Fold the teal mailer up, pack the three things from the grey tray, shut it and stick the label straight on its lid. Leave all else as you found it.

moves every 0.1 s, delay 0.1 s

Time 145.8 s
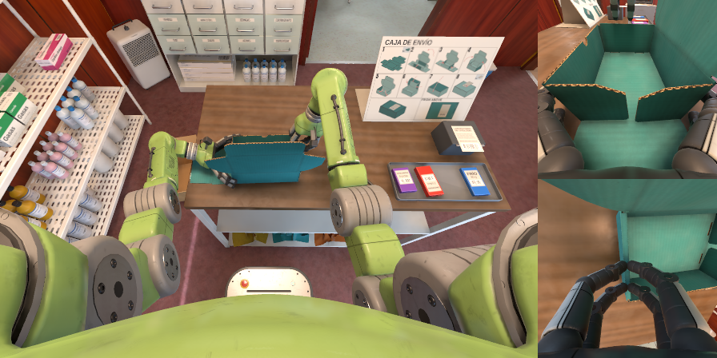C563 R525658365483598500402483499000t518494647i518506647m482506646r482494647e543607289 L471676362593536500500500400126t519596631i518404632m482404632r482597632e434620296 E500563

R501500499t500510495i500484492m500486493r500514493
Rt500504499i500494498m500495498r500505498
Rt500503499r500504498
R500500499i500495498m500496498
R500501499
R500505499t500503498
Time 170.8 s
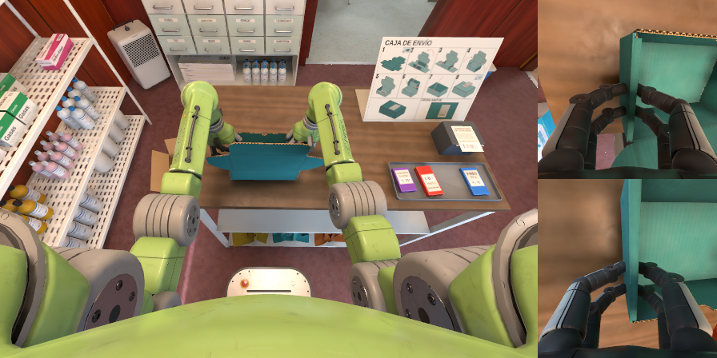C563 R524672371479598500402479497002t519493644i518511646m482511645r482493644e544611294 L466663362516599500599484504003t519512643i518493641m482493641r482512644e451604285 E500563

hold
Lt500478488r500465477
hold
L502500501
hold
R503511496499500500500 Li500528481m500528481r500466478
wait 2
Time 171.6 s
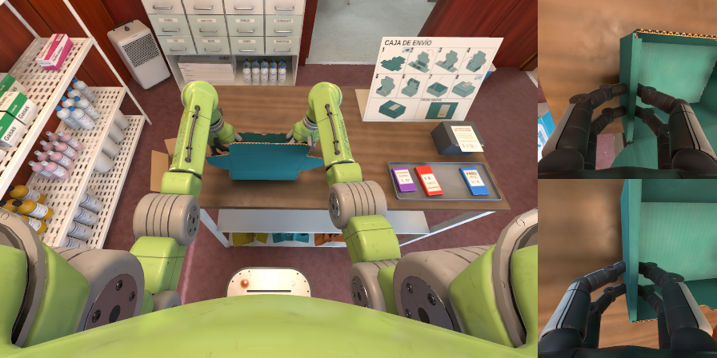C563 R524672371479598500402479497002t519493644i518511646m482511645r482493644e544611294 L466663362516599500599484504003t519512643i518493641m482493641r482511644e451604285 E500563

L502503500
L502505500
Lt500479489i500528480m500528480
hold
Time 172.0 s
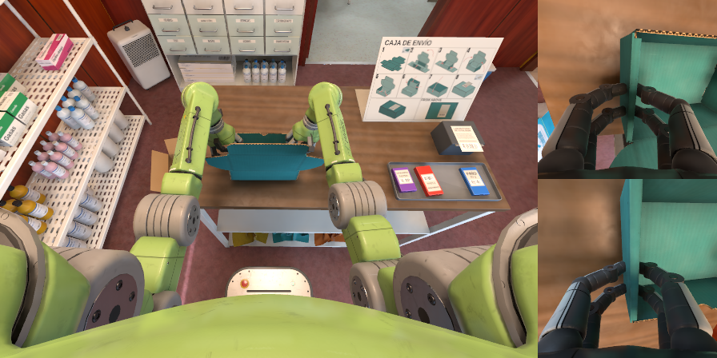C563 R524672371479598500402479497002t519493644i518511646m482511645r482493644e544611294 L466664362516599500599484504003t519512643i518493641m482492641r482511644e451604285 E500563

hold
L503504500
L502506500
hold
Li500529479m500529479r500467480
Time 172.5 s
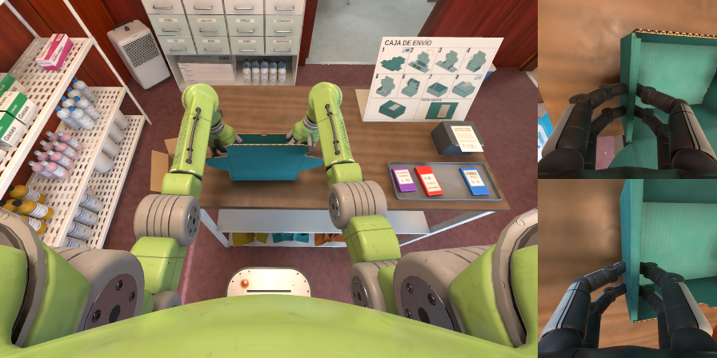C563 R524672371479598500402479497002t519493644i518512646m482512645r482493644e544611294 L466665362517599501599483504003t519512643i518493641m482492641r482511644e451605285 E500563

L503501500
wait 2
L503503500
L503505500t500480490i500530478m500530478
hold
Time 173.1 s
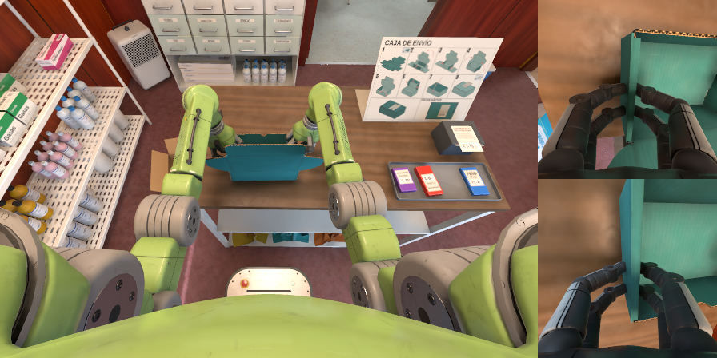C563 R524672371479598500402479497002t519493644i518512646m482512645r482493644e544611294 L466666362517599500599483504003t519512643i518493641m482492641r482511644e451605285 E500563

L503502501
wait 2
R503511496 L502500500
hold
Lt500481490r500468481
hold
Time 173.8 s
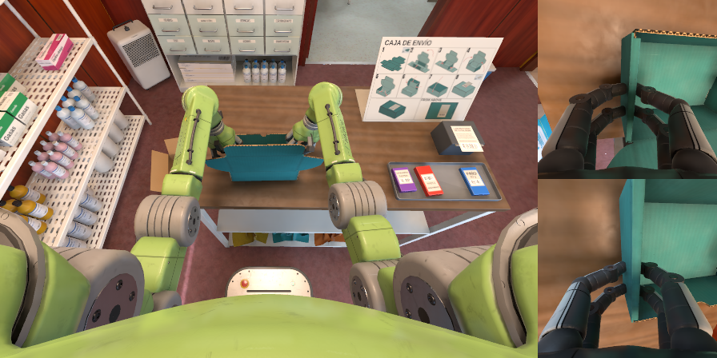C563 R524672371479598500402479497002t519493644i518512646m482512645r482493644e544611294 L465666362517599501598483504003t519512643i518493641m482492641r482511644e451605285 E500563

L501500500
hold
hold
hold
Lt500482491i500529479r500469483
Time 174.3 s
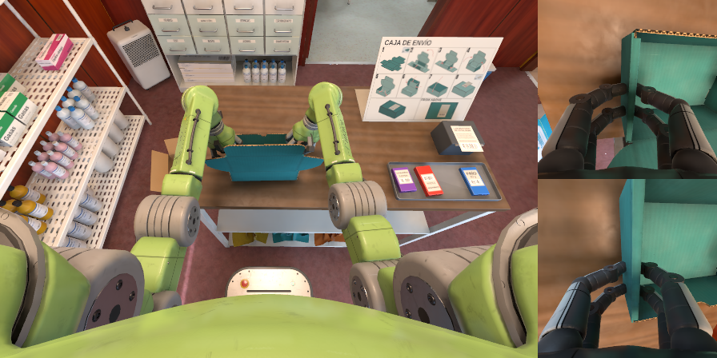C563 R524672371479598500402479497002t519493644i518512646m482512645r482493644e544611294 L465666362517599501598483504003t519512643i518493641m482492641r482511644e451605285 E500563

Lt500491496i500515491m500516491r500484493
Lt500501500i500501500m500501500r500499500
Li500499500m500499500r500501500
Lt500501500i500499500m500499500
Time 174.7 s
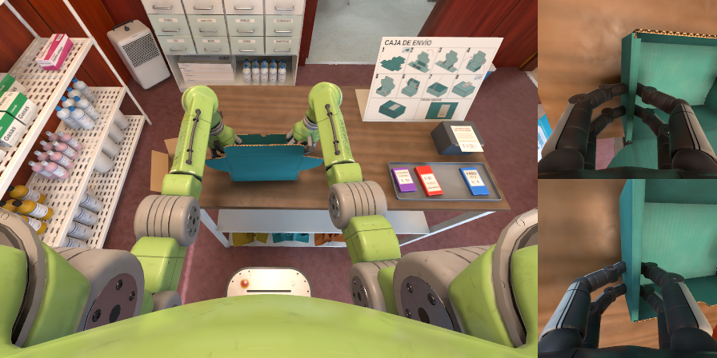C563 R524672371479598500402479497002t519494644i518512646m482512645r482493644e544611294 L465666362517599501598483504007t519514644i518491642m482491642r482513645e451605285 E500563

Li500499500m500499500r500500499
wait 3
Lt500500499
Li500501499m500501499
hold
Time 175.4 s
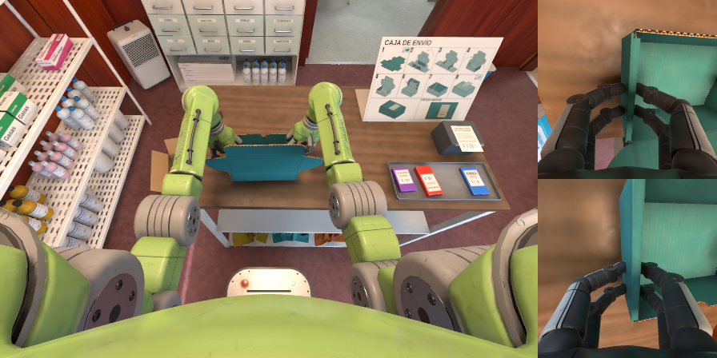C563 R524672371479598500402479497002t519493644i518512646m482512645r482493644e544611294 L465666362517599500598483504009t519515643i518490642m482490642r482514644e451605285 E500563

hold
L502492501
L502480501500501500500
L501471502
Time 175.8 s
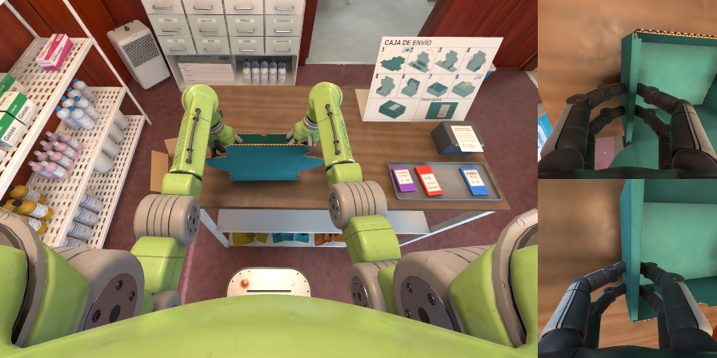C563 R524672371479598500402479497002t519493644i518512646m482512645r482493644e544611294 L466663362517599501598483504009t519515643i518491641m482490641r482514644e451603285 E500563

L500468502500501500500e500489504
L500475502t500500501i500498501m500499501r500501500e500495504
L500488501t500503502i500493503m500494503r500505501e500499503
Lt500504503i500491505m500492505r500506502e500499502
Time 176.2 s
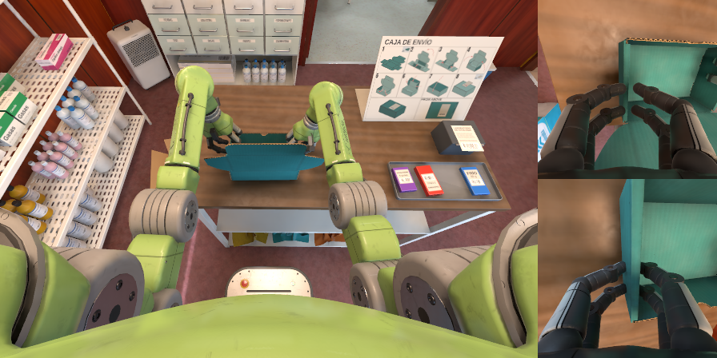C563 R524671371479598500402479497002t519493644i518512646m482512645r482493644e544611294 L465652363517599501599483503011t519516644i518488642m482488642r482515644e451600286 E500563

Lt500504502i500492504m500492504r500505502
Lt500503501i500495502
Li500497501m500497501r500502501
Lm500498501
L500500500r500501500
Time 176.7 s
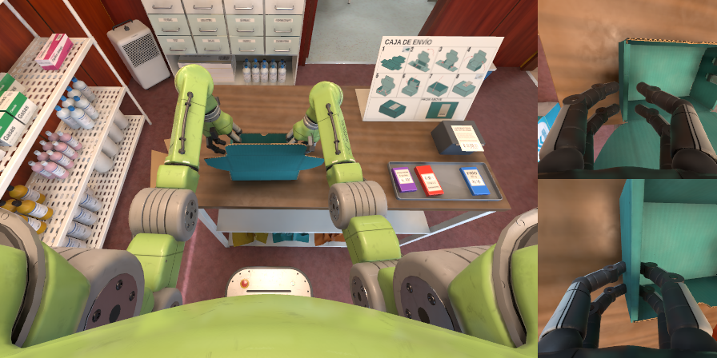C563 R524671371479598500402479497002t519493644i518512646m482512645r482493644e544611294 L465653363517599500599483503024t519520646i518480646m482480647r482521647e451600286 E500563

Li500499500
Lt500501500
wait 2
Lt500498500i500503500m500504500r500497500
L501502500t500496500i500504500m500505500r500495500
Li500504500m500505500
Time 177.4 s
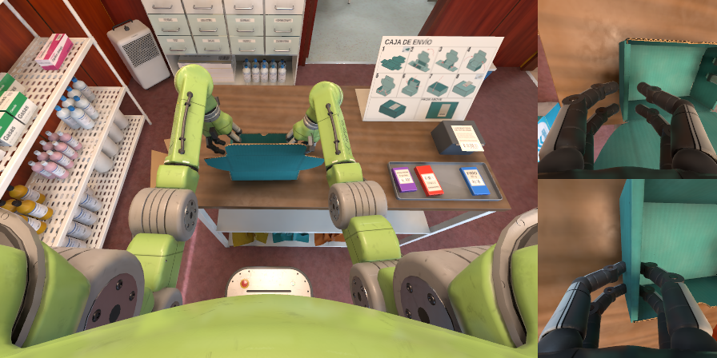C563 R524671371479598500402479497002t519493644i518512646m482512645r482493644e544611294 L465653363517599500599483503022t519519646i518481646m482482647r482519647e451600286 E500563

L501502499t500496500i500504500m500505500r500495500
L501502500t500496500i500504500m500505500r500495500
L501503500t500496500i500504500m500506500r500495500
L501502500t500496501i500505500m500506500r500495500
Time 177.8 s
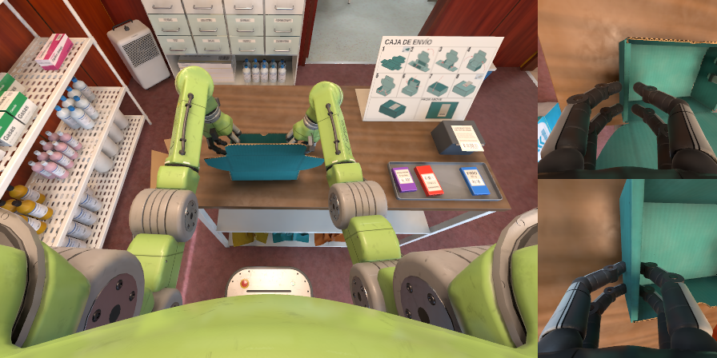C563 R524671371479598500402479497002t519493644i518512646m482512645r482493644e544611294 L465654363517599500599483503012t519514646i518486646m482488647r482513647e451601286 E500563

L501502500t500496501i500505500m500506500r500495500
L501502500t500495500i500505500m500506500r500495500
L501503500t500494500i500505500r500495500
L501507500t500494500i500505500r500495500
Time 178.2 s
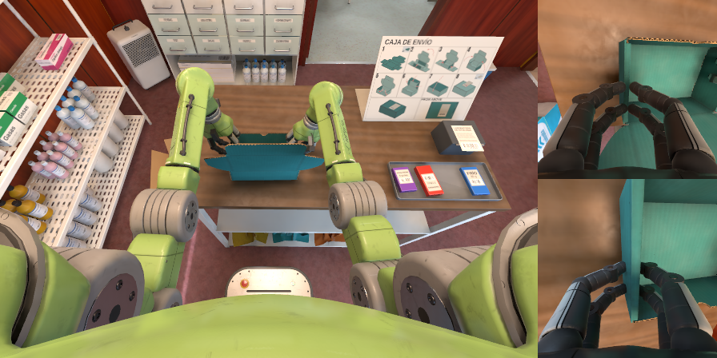C563 R524671371479598500402479497002t519493644i518512646m482512645r482493644e544611294 L465655362517599500599483503000t519508647i518492647m482494647r482508647e451601286 E500563

L501510500t500499500i500501500m500504499r500497499
L501512500t500490495i500514493m500516492r500484492
L501512500t500480488i500528483m500529481r500470482
L501511500t500476485i500534478m500537475r500465476
